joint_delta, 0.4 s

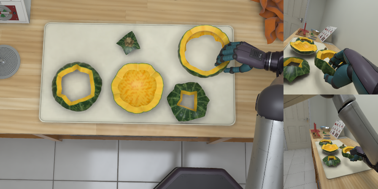R joints 6 73 -24 74 -90 -94 55, 578 23 90, -11 60 -79, 44 74 50, 20, tips 17 29 124, 21 68 126, 4 60 125, -12 59 122, -27 74 109. Torso joints 764. Base. Camera 246 274 1425, 17 1 -99, 3 -100 0

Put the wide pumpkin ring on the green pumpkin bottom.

R448379540783668616393485t496525491i500482494m500494497r500498499l500500500 B500500500
